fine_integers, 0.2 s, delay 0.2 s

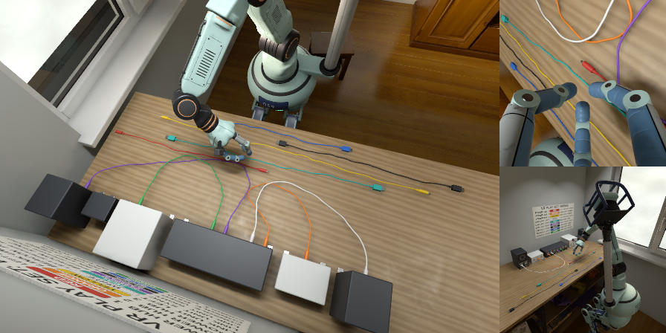R 434 10 884, 3 64 -77, -4 -77 -64, 17, tips 0 -16 146, 15 8 147, -14 8 146. Base. Camera 794 190 1649, -38 -18 -91, -31 95 -6
43363,968,88433,-24497,654,-194,1705,0,-1646,14642,1451,830,14674,-1426,809,14628,0,0,0

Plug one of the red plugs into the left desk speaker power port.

43506,1118,83773,-24496,653,-194,1751,0,-1634,14678,1494,804,14644,-1413,822,14614,5,21,1
